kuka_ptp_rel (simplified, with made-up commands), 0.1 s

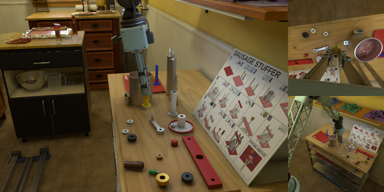R joints 2 35 109 -4 26 16, 809 -33 994, 17 -3 -99, 25 97 1, 17. Torso joints 147. Base. Camera 656 -946 1378, 14 90 -41, 99 -16 -1

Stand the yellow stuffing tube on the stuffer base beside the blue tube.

PTP_REL {A1 -0.58, A2 -1.79, A3 0.07, A4 -0.30, A5 0.52, A6 0.01}
GRIP(13.6)
